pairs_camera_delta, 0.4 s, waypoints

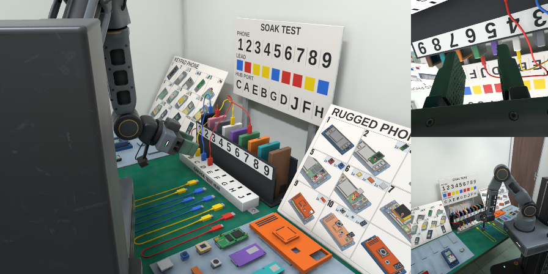R -44 22 901, 81 31 50, -35 -44 83, 38. Base. Camera 1307, 0 -92 -39

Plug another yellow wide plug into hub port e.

position x=+2 y=+44 z=+28 rotation rx=-2.2 ry=-7.7 rz=-9.1 | base forward=+0 left=+0 turn_left=+0.0
